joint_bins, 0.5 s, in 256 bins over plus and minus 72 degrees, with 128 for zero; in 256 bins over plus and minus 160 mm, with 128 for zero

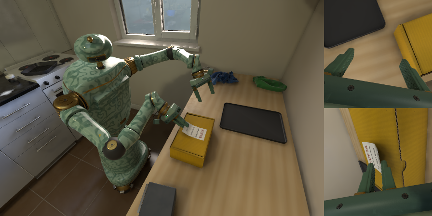R joints 87 14 -77 107 60 -118 27, 610 -4 108, 82 3 -58, -58 -2 -82, 14. L joints 115 47 -90 94 107 -83 -138, 656 225 156, 48 -17 -86, -50 -86 -11, 92. Torso joints 200. Base. Camera 780 -511 670, -39 67 -63, 89 45 -7

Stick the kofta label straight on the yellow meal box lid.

131 128 130 132 136 120 132 32 128 128 128 128 128 128 128 213 128 128 128 128
